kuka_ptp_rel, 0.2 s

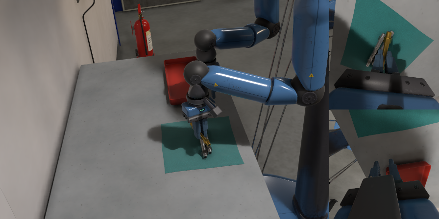R joints -34 -13 120 0 -107 -57, 302 -67 56, 0 0 -100, 100 0 0, 27. L joints -11 -10 118 0 -108 -60, 362 162 62, 0 0 -100, 95 32 0, 12. Torso joints 782. Base. Camera 452 1141 847, 1 -82 -57, -99 6 -11

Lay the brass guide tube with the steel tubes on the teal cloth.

L: PTP_REL {A1 -2.87, A2 -0.47, A3 0.17, A4 -0.21, A5 0.30, A6 -4.81}
L: GRIP(0.3)
